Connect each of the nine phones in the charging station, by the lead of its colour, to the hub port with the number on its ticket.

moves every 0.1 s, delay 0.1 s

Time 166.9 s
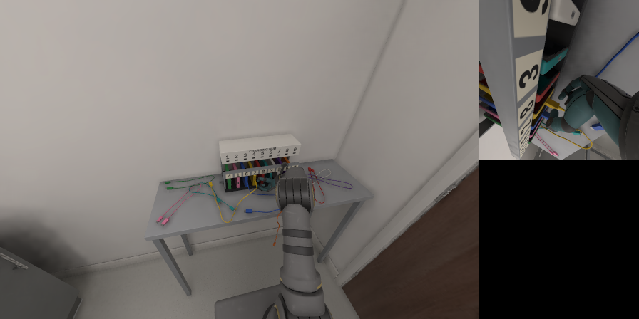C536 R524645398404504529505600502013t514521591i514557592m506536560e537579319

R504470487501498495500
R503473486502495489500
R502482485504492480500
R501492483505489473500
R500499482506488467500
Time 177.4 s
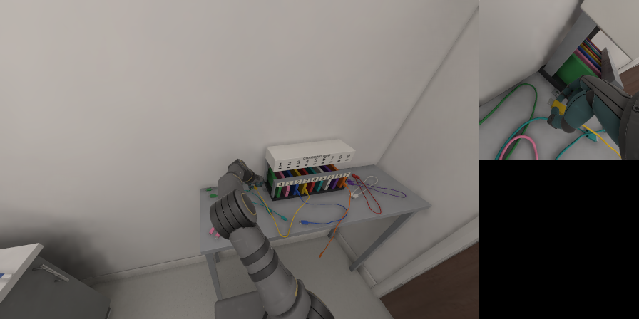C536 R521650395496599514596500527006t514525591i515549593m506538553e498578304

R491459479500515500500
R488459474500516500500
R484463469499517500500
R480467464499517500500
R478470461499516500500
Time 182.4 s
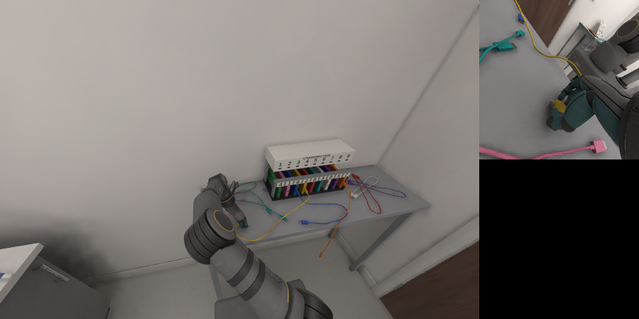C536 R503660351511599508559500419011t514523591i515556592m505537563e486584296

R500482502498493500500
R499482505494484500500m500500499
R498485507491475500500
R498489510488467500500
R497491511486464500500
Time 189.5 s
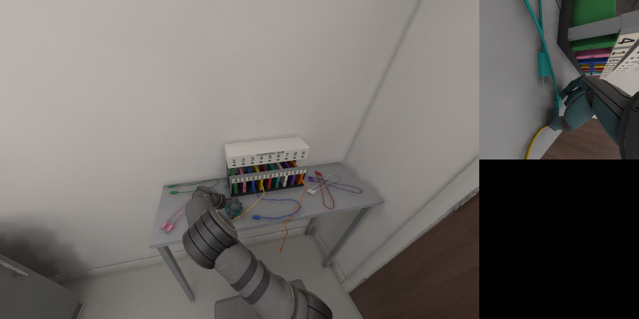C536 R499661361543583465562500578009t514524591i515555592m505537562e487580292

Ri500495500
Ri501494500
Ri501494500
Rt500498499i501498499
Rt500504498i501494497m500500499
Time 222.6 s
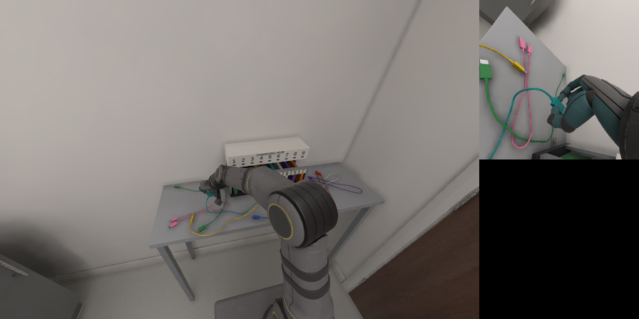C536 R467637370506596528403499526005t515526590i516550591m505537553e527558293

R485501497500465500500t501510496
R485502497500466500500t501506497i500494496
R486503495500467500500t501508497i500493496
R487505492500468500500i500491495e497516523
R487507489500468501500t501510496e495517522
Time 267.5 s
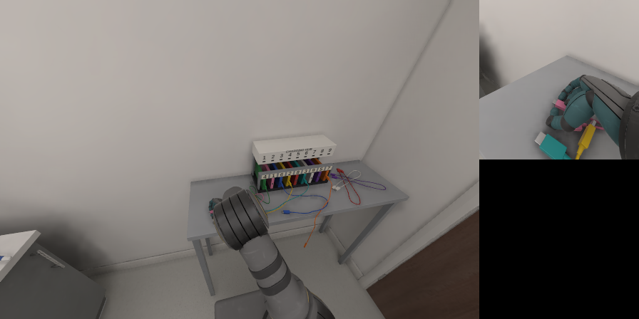C536 R467662364451585480462500592008t515524591i515554592m505537562e502568295

R499501502i500495500
R499499501i500495500
R499497500t499499500i500499500
R498494502t500502498i501497498m500499499
R497491505t500506496i501494496m500500497
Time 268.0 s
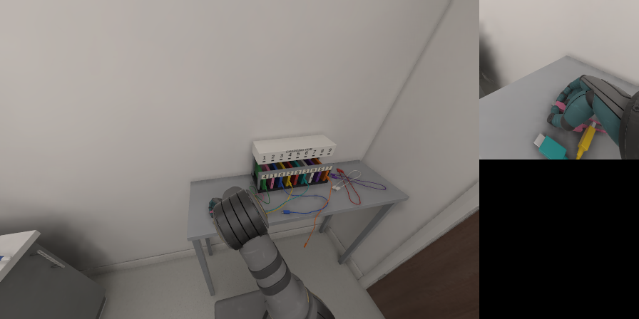C536 R467661364451585480462500592004t515526591i515550592m505537562e502567295

R495491514t501504497i501496497
R493494523t500504498i500495498m500500497
R491499528m500500497
R491502527
R492504522i501495498m500500497
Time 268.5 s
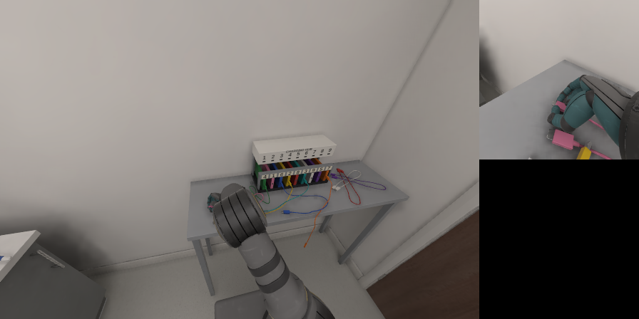C536 R464659372451585480462500592003t515527590i515549591m505537558e501571299

R493505518
R496505512e493512507
R498505506m500500498
R500503502
hold
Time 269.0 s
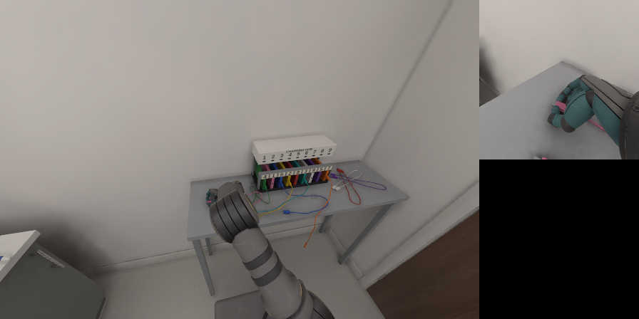C536 R461661378451585480462500592003t515527590i515548591m505537555e498575302

Rm500501498
hold
hold
Rt500503499i500497499
Rt500501500i500499500m500500501
Rt500499500i500501500
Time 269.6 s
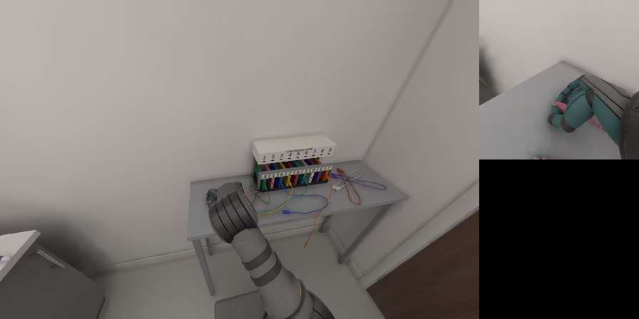C536 R461661378451585480462500592004t515527590i515549592m505538553e498576302

Rt500498500i500502500
Rt500497500
Rt500497500i500503500
Rt500497500i500505500m500499501
Rt500499500i499505500m500499504
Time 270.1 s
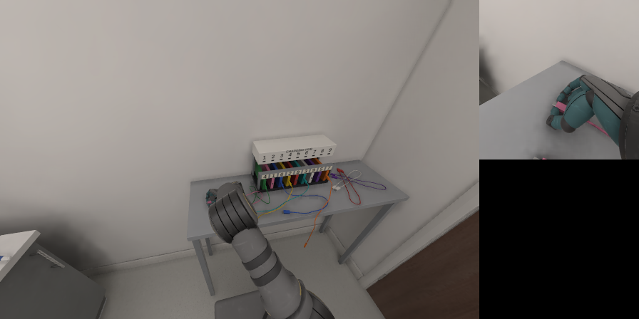C536 R461661378451585480462500592009t515523590i515552592m505538554e498576302

Rm500500505
Rm500500505
Rm500500505
hold
R501499500
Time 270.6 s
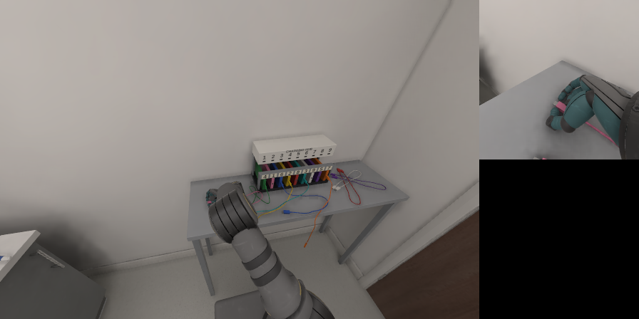C536 R461661378451585480462500592011t515523590i514556592m505537561e498576302

R504499501500498500500m500500501
R506499502500496500500m500500501
R509499504500494500500
R509500504500494500500
R507502503
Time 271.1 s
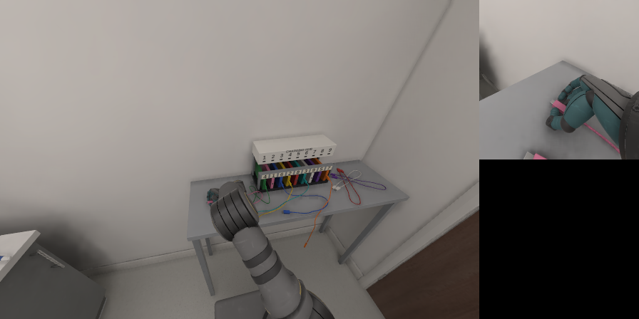C536 R464661378452585477456500590011t515523590i514556592m505537562e499576304

R504503501
hold
R501502500
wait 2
R501502500499500500500t500504500i500496500
Rt500505500
Ri501495500
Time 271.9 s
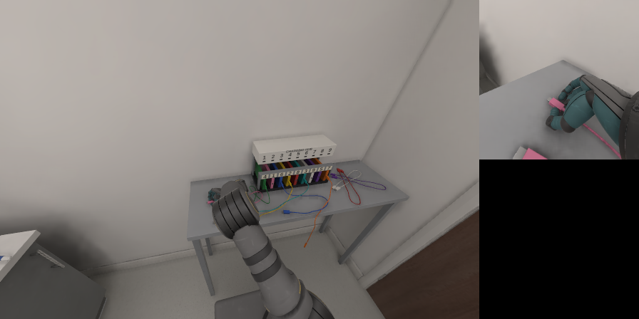C536 R464662379453585476455500589009t515524590i515554591m505537562e499577305

Ri501496500
R501501500500500500500i500496500
Rt499497500i499500500
R500501500t499501499i500497499m500500499
Rt500506497i501493497m500500497
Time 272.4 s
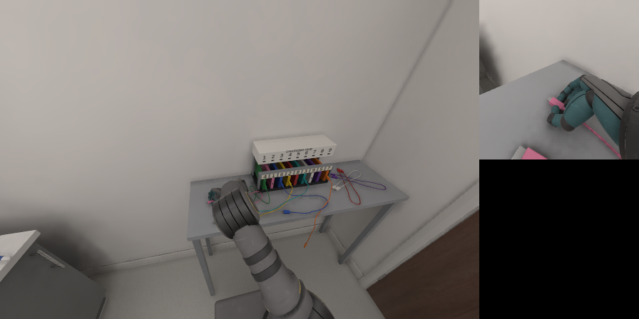C536 R465662379453585476455500589005t515526590i515551591m505537562e499577305

R501500500t501509496i502491496
R501496500m500500497
R501491500t501509496i502491496m500500497
R502484501t500506498i500494497
R503481501t500504499i500496498m500500497
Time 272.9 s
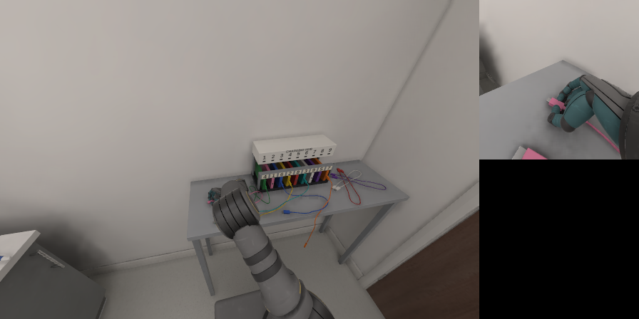C536 R465660379453585476455500589003t515528589i516549591m505537558e500576304

R504479502
R504482502m500500498
R503488501m500500498
hold
hold
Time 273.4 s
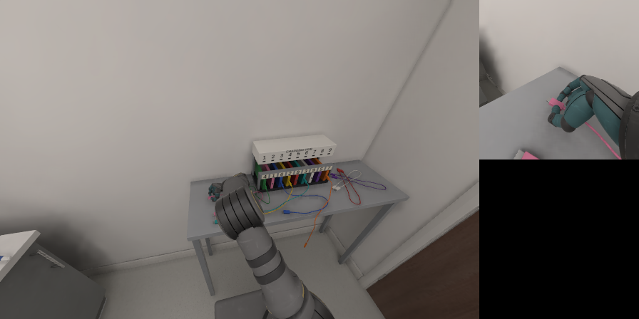C536 R466653379453585476455500589003t515527590i516549591m505537555e502573302

Rt501504499m500501498
hold
R502499501t501505498i501495497m500501499
R505495501499502501500t501507497i501494497
R511488501496504502500
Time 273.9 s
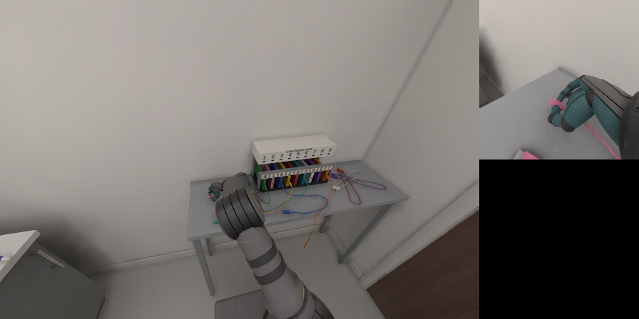C536 R466653379453585476455500589003t515527590i516549591m505538553e502573302

R519480501493507504500i501492497
R526474501490510505500
R532473500486513506500
R535475498483515507500e512489495
R537480497481516509500e511492497
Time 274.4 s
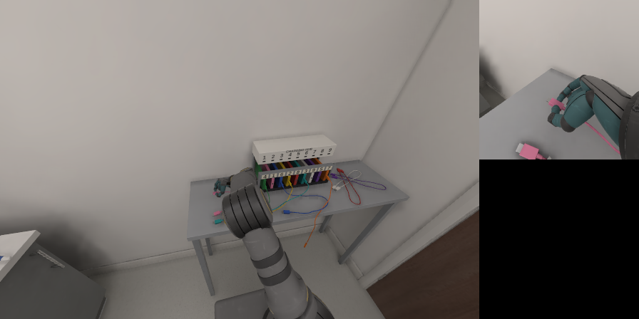C536 R475643379444578472467510594003t515527590i515549592m505538553e507568300

R537485496481518510500
R537488495480518510500
R537489495480518510500
R537489495479518510500
R537491495479518510500
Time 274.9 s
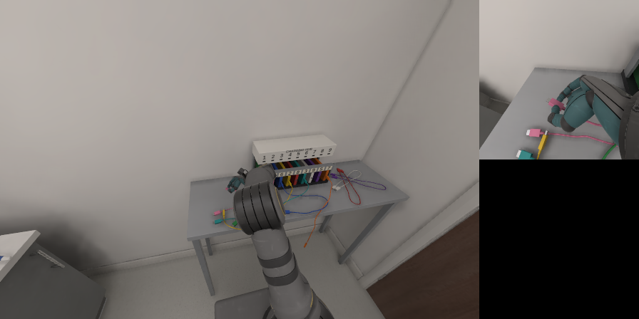C536 R491636377425559469489535593003t515527590i515549592m505538553e513565300

R537492495480518510500
R537494495480518511500
R537497496480518511500
R538499497480518512500e509505512
R539500498480517512500
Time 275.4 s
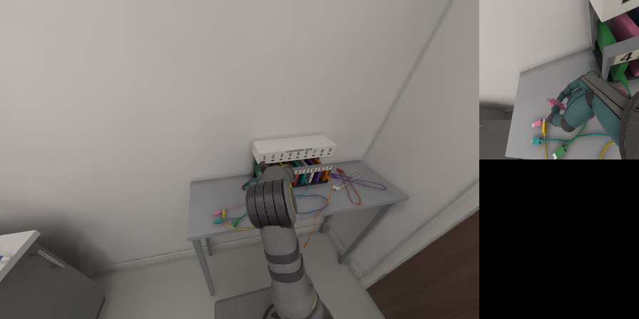C536 R506633375410537478506562578003t515527590i515549592m505538553e518565302

R538500498480517512500
R538501498480517512500
R538502499480518512500
R538504501481518512500
R537507505481517512500
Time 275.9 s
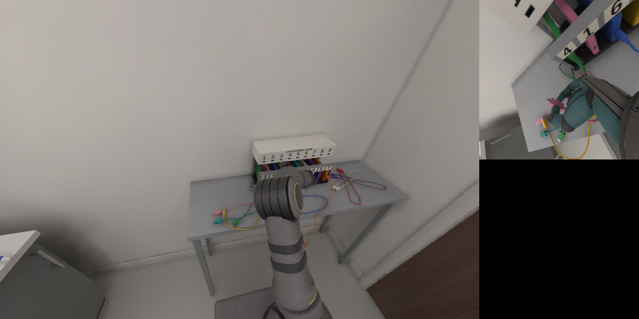C536 R523633375401515496510584553003t515527590i515549592m505538553e524568309

R536510508482517512500
R536512511482516513500e517521522
R535513512482516512500t501509497i502491495
R531515513483515512500t501511495i502490493
R524517515485514511500t502512494i503488492
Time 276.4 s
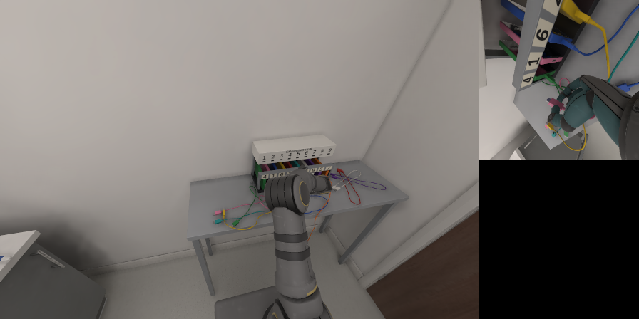C536 R539637380402498519503597526003t515527590i516549592m505538553e532577318

R516520516488512509500t502514493i503487491
R508521518491510507500t502516492i503485490
R502520517493507505500t502517490i504484489
R498516514495505503500
R498511510497503502500i503484490
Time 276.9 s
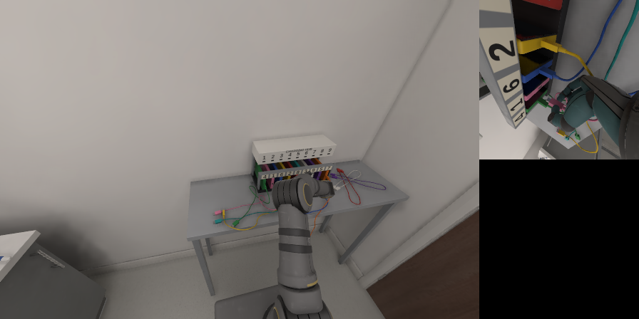C536 R544645388407490535493599510003t515528590i515549592m505538553e537585323

Rt501513494i503488493
Rt501508496i502492495m500500499
hold
hold
Ri501492496
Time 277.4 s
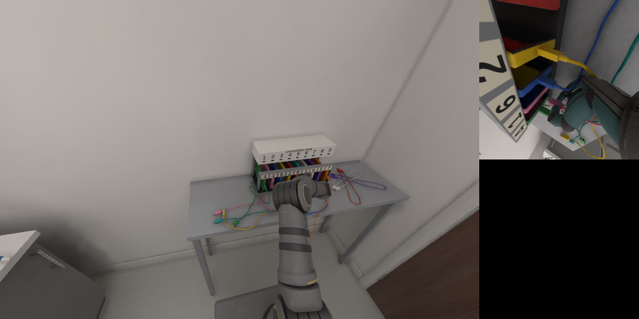C536 R544647389408490537492599508003t515528590i516549592m505538552e537586323

hold
hold
hold
hold
hold
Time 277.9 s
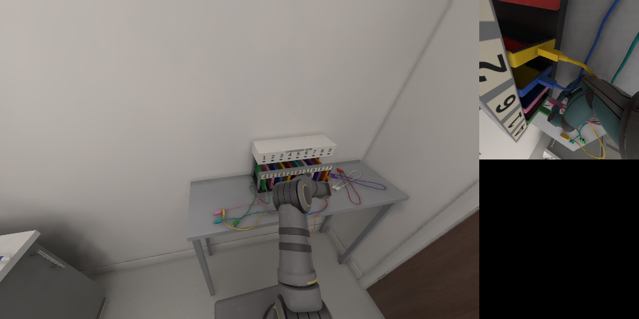C536 R544647389408490537493599508003t515528590i515549592m505538552e537586323

R500500502500500498500
R500500504500499496500
R499499506501498494500
R499499506501498493500
R499499506501498494500
R499499506501499495500
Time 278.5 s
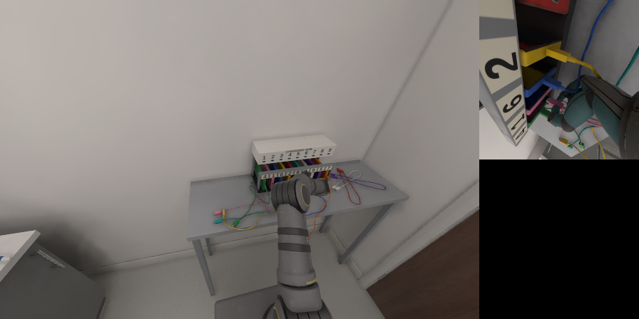C536 R543647391406497535500600509003t515528590i515549592m505538552e535586323

R499500504500499496500
R499500502
hold
R500499500500500500500
hold
hold
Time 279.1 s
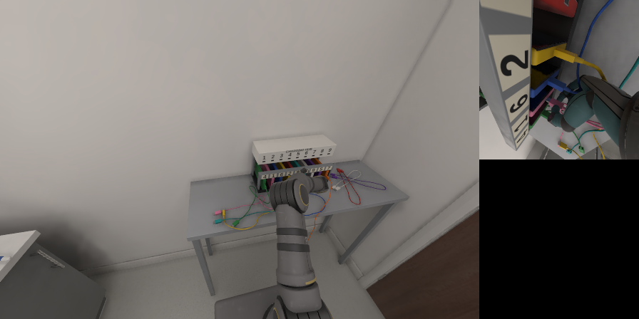C536 R543647392406500534503600509003t515528590i515549592m505538552e535585323

R500499500499499501500
R500499501499497502500
R500499502499497503500
R499499503
R499499504
R499499505
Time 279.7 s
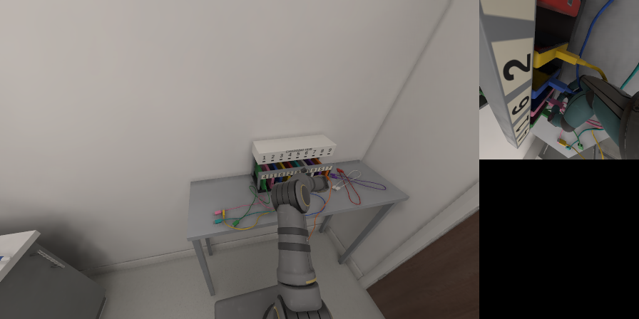C536 R543647393405498532500600508003t515528590i515549592m505538552e536587324

Rt501509496i502491495m500500501
R499500503t501511495i502489494
Rt501513494i502488492
Rt502514493i503486491
Rt502516492i503485490
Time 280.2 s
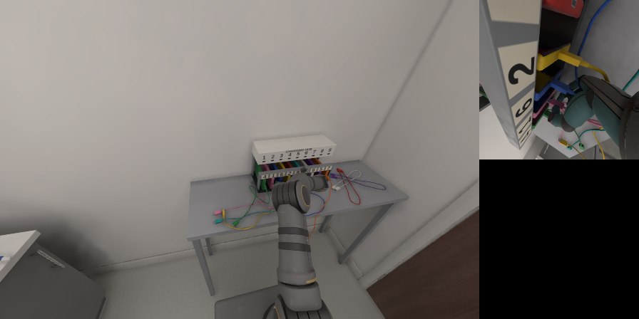C536 R543647394405498532500600508002t515528590i517549592m505538553e537588324

Rt503516491i501483488
hold
hold
hold
hold
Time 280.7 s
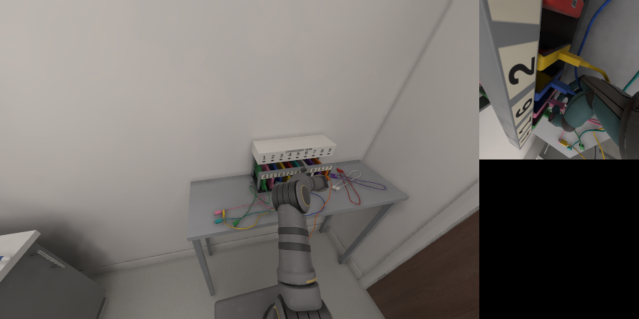C536 R543647394405498532500600508003t514528590i515549592m505538553e537588324

hold
R498499502499502500500t503519488i504481486e495500500
R498499502498504500500t504523485i506478482
R497499503498504500500i506477482
R498499505t504524484
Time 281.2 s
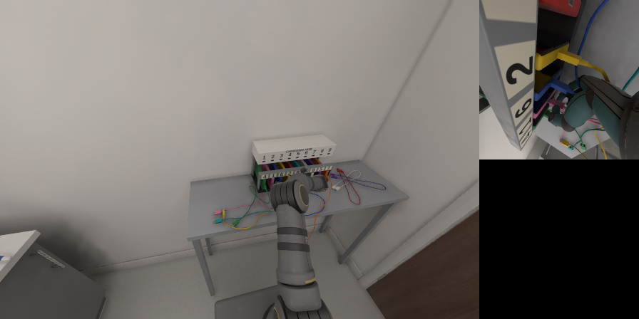C536 R543647394407498535500600506003t515528591i515549592m505538553e535587324

R497499507
R497499508
R496499508
R497499508
R496499509
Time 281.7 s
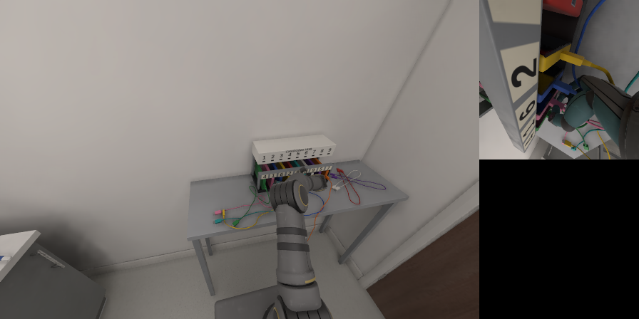C536 R542647396407498536500600505002t514528591i515549592m505538553e535588325

R496499509
hold
hold
R497499506
R497499504
hold
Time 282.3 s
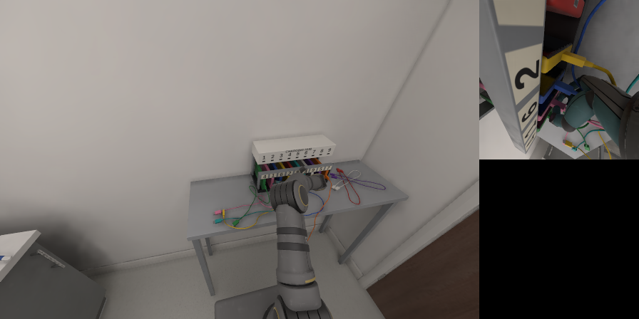C536 R542647396407498536500600505002t513528591i515549592m505538553e535588325

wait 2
R498500503t503513493i503487492
R499500502t500499500i500499500
R500501501500500500500i500501500
R500501500t500498500i500502500
R500501499t500498500i500503500
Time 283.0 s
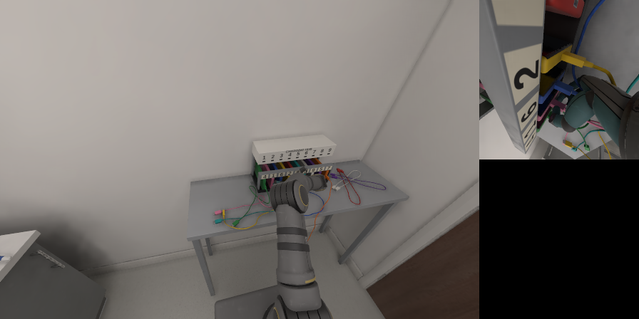C536 R543647396407498536500600506004t513527591i515550593m505538553e535588324

R501500499500500500500t500497500
R504500497t500494500i499507500m500499504
R508499493t500494499i499505499m500500505
R510497487t501498499m500500505
R510493482t501501500m500500505
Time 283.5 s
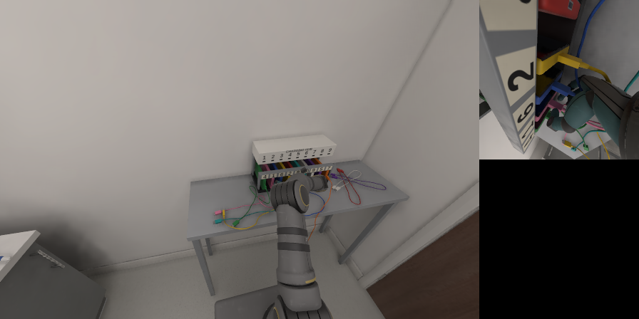C536 R544647394407498537500600506014t513520590i514556592m505537556e536587324

R507484481m500499504
R505475481m500499504e495481489
R504463482e493477486
R504457481e493475483
R504460480
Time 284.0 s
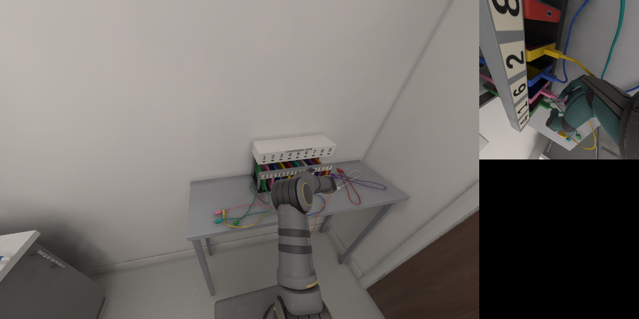C536 R547638386407498537500600506012t514522591i514557592m505536562e534578318

R504470480
R503483486
hold
R500498499
hold
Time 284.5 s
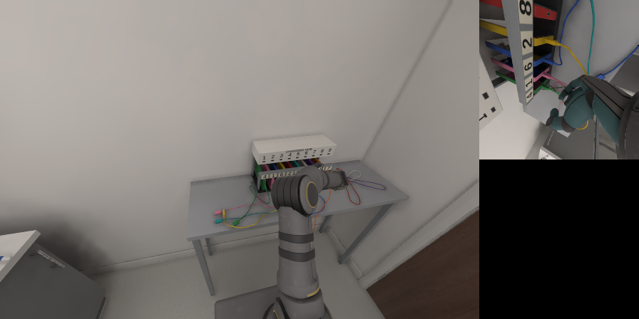C536 R548628379407498537500600506012t514522591i514557592m505536562e533572314

hold
R511500497
R521500493
R530500490
R530500490
R521500493
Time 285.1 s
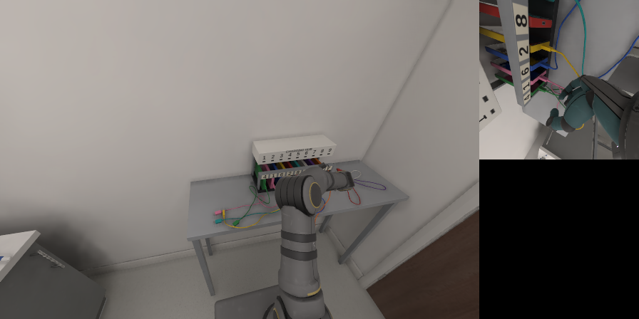C536 R555628377407498537500600506012t514522591i514557592m505536562e538574315

hold
R502499499
hold
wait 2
R500500500501499500500
R500500500503498499500
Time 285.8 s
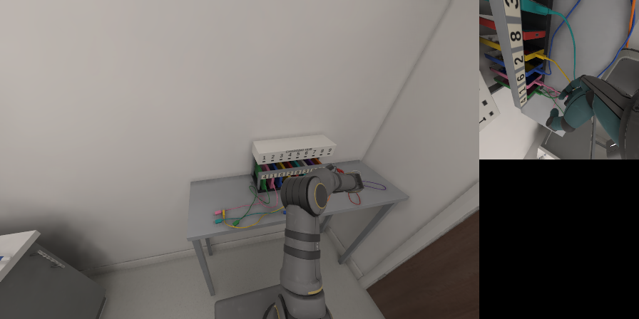C536 R559628376407498536500600506012t514522591i514557592m505536562e540575315

R500500499507496498500e505497497
R500500497511493496500
R500500496516490494500e508494493
R499501494519487492500e509495493
R499501494524484491500e510494492
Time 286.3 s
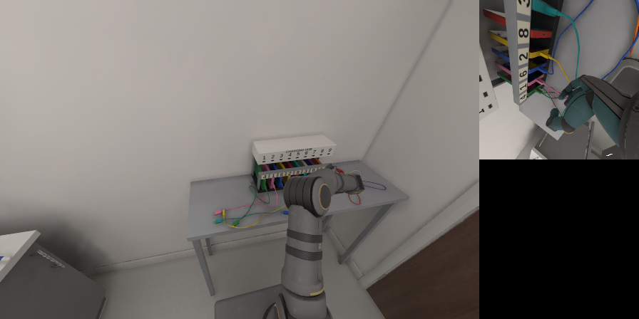C536 R559628374404498527504598521012t514522591i514557592m505536562e542573314

R499501492527482489500e511493491
R498501491531480487500e512492490
R497501490534477485500e511491488
R497502490538475482500e511491487
R497502490540473480500e511490485
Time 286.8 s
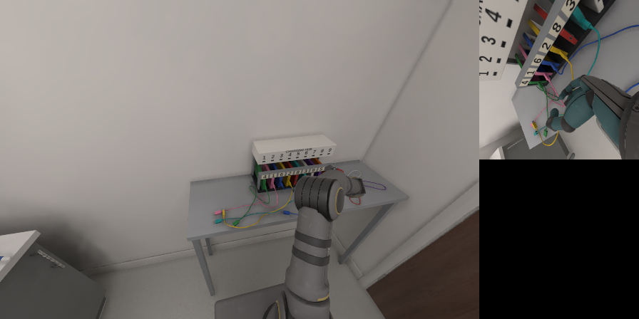C536 R558629370401511499508577563012t514522591i514557592m505536562e547569309

R498502490543472478500e511489483
R498501491544470476500e510489483
R499502492545469474500e509489482
R499502494546468472500e507489481
R500501496546467471500e506489481
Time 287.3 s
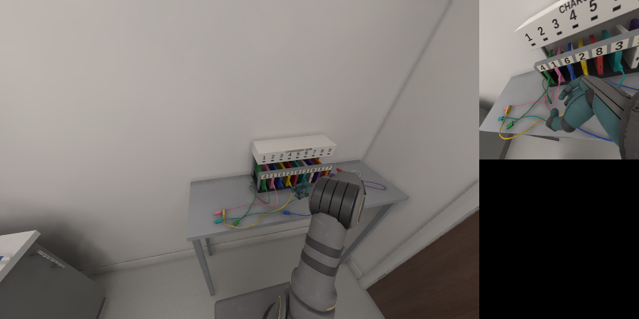C536 R558631365418553479489522597012t514522591i514557592m505536562e551565301

R502500498546467470500e504490481
R503499500544467469500
R504498502543468469500e501491481
R504496504540468469500e500491482
R505494505538469469500e501491482
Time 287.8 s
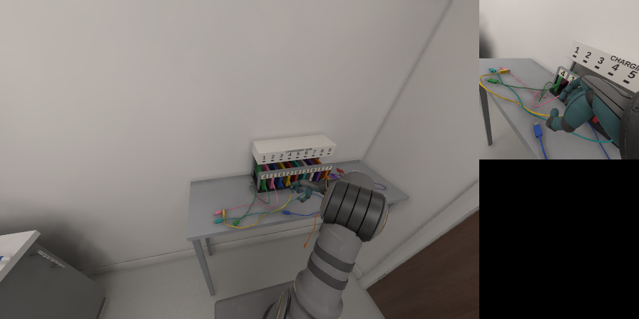C536 R560632365460592499441475577012t514522591i514557592m505536562e552560293

R505493506535471470500e498492484
R504493507532473472500e497493486
R504492507528475474500e497495488
R503492507524477476500e496495489
R502493506520481479500e497496491
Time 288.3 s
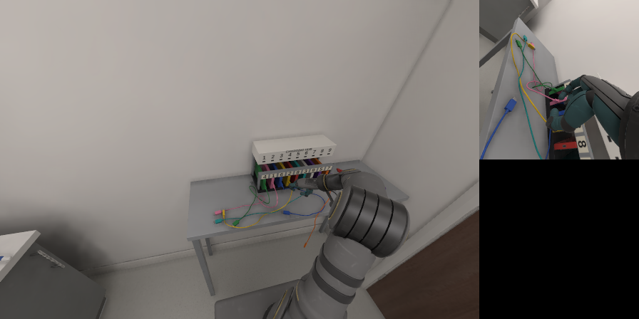C536 R563629369494593537407481531012t514522591i514557592m505536562e551557287

R501493506517484483500
R501495505513488487500
R501496503509491491500
R501498502504495495500
hold
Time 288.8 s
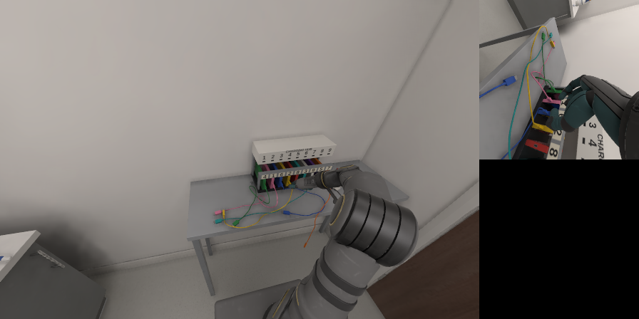C536 R564627371504582557400499508012t514522591i514557592m505536562e550556285

hold
R500500500500500500500
hold
hold
R495506508502500500500i500499500
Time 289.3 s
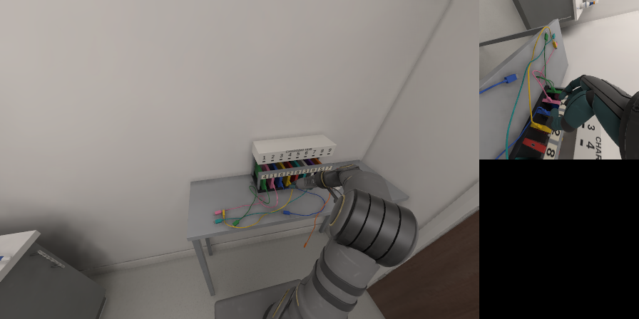C536 R564627371504582557400500507012t514522591i514557592m505536562e550556285

R489513516505500499500t501504498i501496498m500500499
R480524529509500499500t500502499i500498499m500501500
R475531536512500499500t501506498i501495498m500500498
R476531535512501499500t500499501i500501501m500500501e514512518
R481525527510501499500e522513510
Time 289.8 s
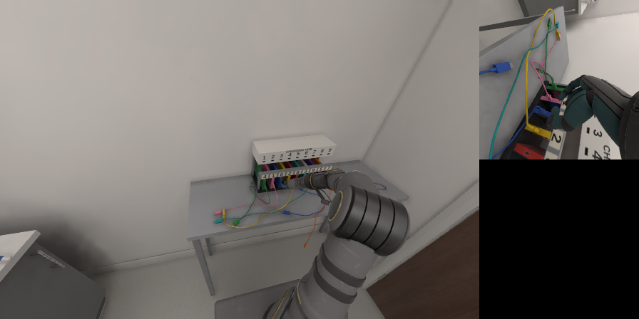C536 R556636383505574567400500507006t515526589i515553590m505537561e553560291

R489513515e520509502
R496505507503500500500
R499500502
hold
hold
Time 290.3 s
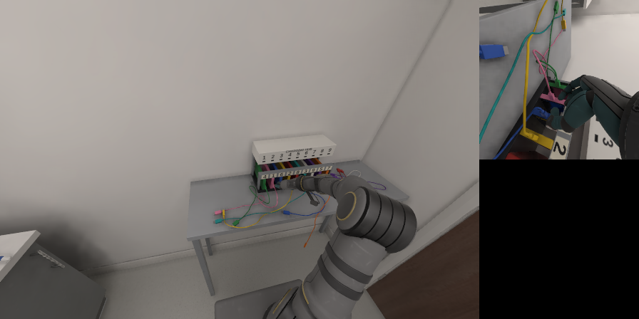C536 R554639387505570571400500507010t514523591i515555591m505536562e558562292

hold
B500495500
B500487500
B500476500
B499467500
B499457500
B499449500
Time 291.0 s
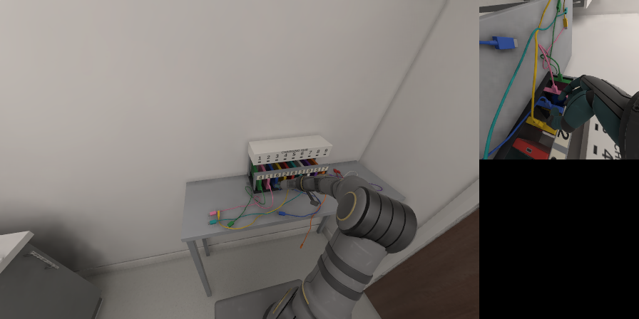C536 R554639387506570571400500507010t514523591i515555591m505536562e561562292

B499442500
R501500501 B499436501
B499431501
B499427500
B499425500
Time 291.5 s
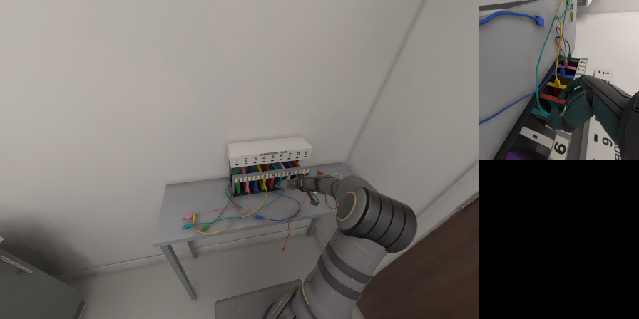C536 R554639387505570571400500507010t514523591i515555591m505536562e562562292

B499424500
B499425501
B499426500
B499430500
B499434500
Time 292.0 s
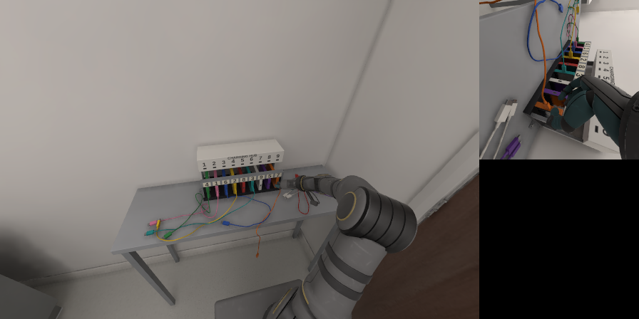C536 R554639387505570571400500507010t514523591i515555591m505536562e562562292

B499440501
B499447501
B499455500
B500464500
B500473500
